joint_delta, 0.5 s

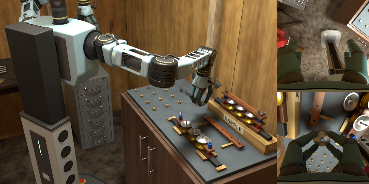R joints 100 104 -107 105 -91 82 14, 341 -515 128, 2 5 -100, -98 21 0, 22, tips 19 -20 131, 19 19 131, -19 17 132, -19 -20 130. L joints 112 54 -85 122 -66 103 -19, 362 172 333, 0 0 -100, 0 -100 0, 112, tips 19 66 131, 19 -66 131, -19 -66 131, -19 66 131. Torso joints 714. Base. Camera -776 -1010 831, 70 53 -48, 59 -81 -2

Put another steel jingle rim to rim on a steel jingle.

R476766544604436534516485t499508497i500490497m500488495r500507498 L499499499499499500499500 B500500500
